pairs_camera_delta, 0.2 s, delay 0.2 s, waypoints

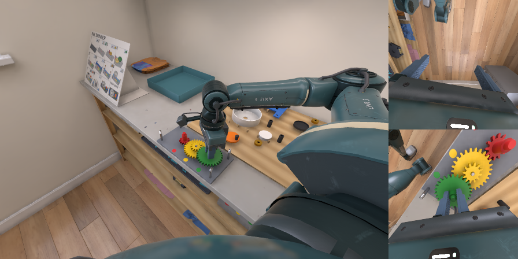R 51 75 532, 0 75 66, -21 -65 73, 17. L -370 252 183, 0 75 67, -81 39 -44, 110. Base. Head -36 42. Camera 460, 0 -75 -67

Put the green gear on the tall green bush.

R: position x=+0 y=+2 z=+1 rotation rx=+0.0 ry=+0.2 rz=+0.0 grip=+10 | L: position x=+0 y=+0 z=+0 | base forward=+0 left=+0 turn_left=+0.0
